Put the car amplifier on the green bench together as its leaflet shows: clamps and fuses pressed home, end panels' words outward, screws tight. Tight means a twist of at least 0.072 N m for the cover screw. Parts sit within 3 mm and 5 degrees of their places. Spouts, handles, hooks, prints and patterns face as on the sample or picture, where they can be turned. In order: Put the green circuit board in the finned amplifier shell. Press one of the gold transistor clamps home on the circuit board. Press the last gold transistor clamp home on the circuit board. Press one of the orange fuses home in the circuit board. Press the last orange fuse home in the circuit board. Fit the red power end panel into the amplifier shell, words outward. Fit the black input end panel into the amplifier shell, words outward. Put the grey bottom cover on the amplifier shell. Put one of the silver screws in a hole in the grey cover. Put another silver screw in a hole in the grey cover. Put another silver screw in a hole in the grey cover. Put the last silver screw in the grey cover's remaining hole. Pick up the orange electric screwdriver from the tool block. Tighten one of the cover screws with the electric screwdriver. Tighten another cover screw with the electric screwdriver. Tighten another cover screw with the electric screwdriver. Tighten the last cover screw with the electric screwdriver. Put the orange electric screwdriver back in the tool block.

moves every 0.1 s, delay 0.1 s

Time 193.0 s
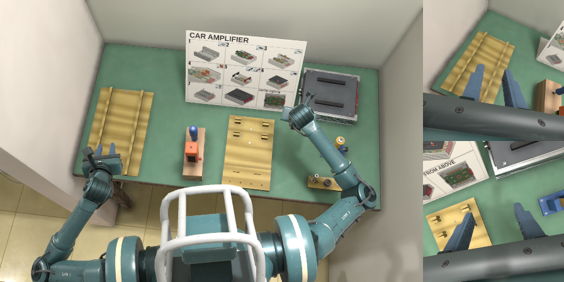C569 R562843397510592539597499476062e602814319 L406816361489557581599500513030e373822265

R448486486499497500500e482495523
R448486486500497500500e486484526
R448487485500497501500e485479527
R449487485499497501500e482479527
R448487485499496501500e475477529
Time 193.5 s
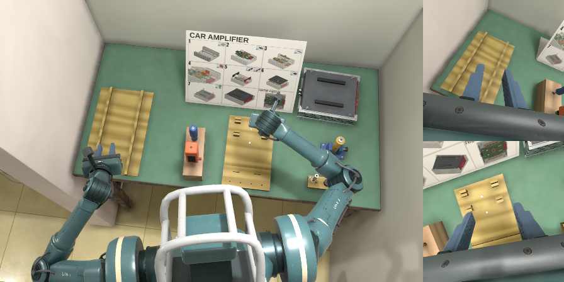C569 R534835388507592539598500482062e592810331 L406816361489557581599500513030e373822265

R449487486499496501500e473476528
R448487485499497501500e469471528
R448487485499497500500e466469526
R448487485500496500500e464468523
R448486485500496501500e461464520
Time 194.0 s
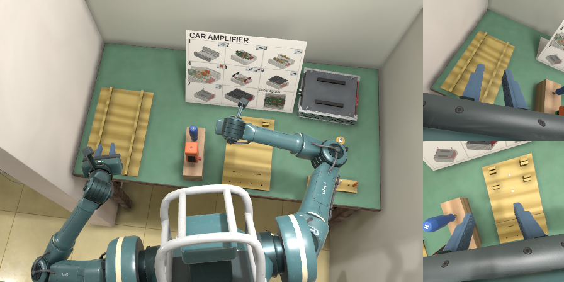C569 R510829380505592538599500487062e576796346 L406816361489557581599500513030e373822265

R449487485499497501500e458469516
R450489486499497501500e458476511
R455493487499497501500e461480507
R464496489500498500500 Le500499499
R474500492500498500500
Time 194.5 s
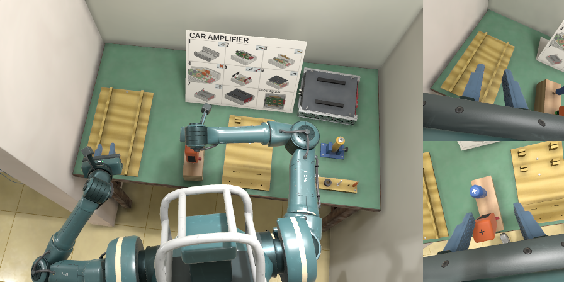C569 R483823372503593537600500493062e554781353 L406816361489557581599500513030e373823265

R485502496
R493505498
hold
hold
hold
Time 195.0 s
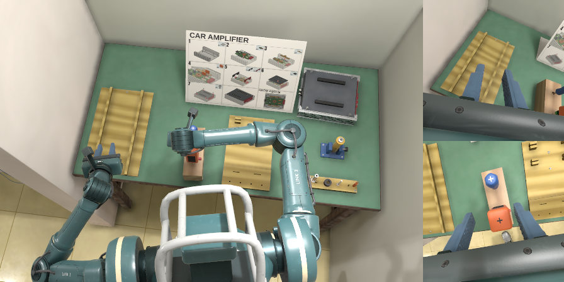C569 R473824369502593537600500495062e546780354 L406816361489557581599500513030e373822265

hold
R501504500
R501508500
R502514499
R502519499500500501500
R502523499
